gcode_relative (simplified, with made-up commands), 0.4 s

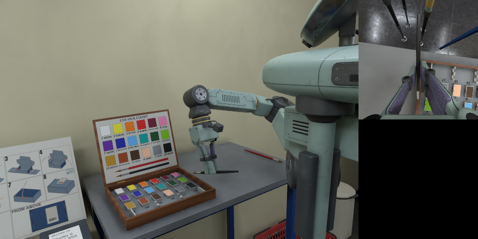R 470 157 91, -32 -4 -95, -24 97 4, 9. Base. Camera -210 547 422, 90 -38 -20, -39 -92 -6

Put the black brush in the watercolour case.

G91 G1 X-4.7 Y30.9 Z-0.3 A5.6 B2.7 C15.5 S5.5
